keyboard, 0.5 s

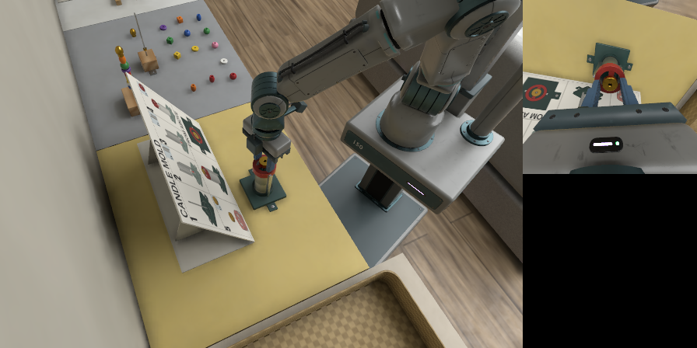R 34 727 483, 0 100 0, 66 0 -75, 36. Camera 873, 3 85 52, 100 -4 0

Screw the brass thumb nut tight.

> r1 q63
